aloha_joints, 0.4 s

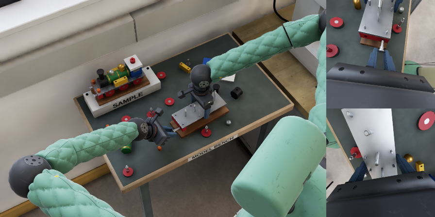R joints 97 61 -123 116 -100 64 -23, 651 -352 69, 0 0 -100, 98 -18 0, 81. L joints 92 16 -124 100 128 -16 126, 655 -193 54, -13 -70 -70, -98 18 0, 19. Torso joints 803. Base. Camera -73 438 1552, 45 -37 -81, -67 -74 -4
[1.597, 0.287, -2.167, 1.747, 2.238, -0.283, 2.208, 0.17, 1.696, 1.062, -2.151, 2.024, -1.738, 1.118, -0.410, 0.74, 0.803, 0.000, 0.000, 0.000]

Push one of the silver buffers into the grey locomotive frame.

[1.599, 0.266, -2.169, 1.738, 2.238, -0.275, 2.221, 0.00, 1.696, 1.061, -2.150, 2.021, -1.734, 1.119, -0.415, 0.63, 0.803, 0.000, 0.000, 0.000]
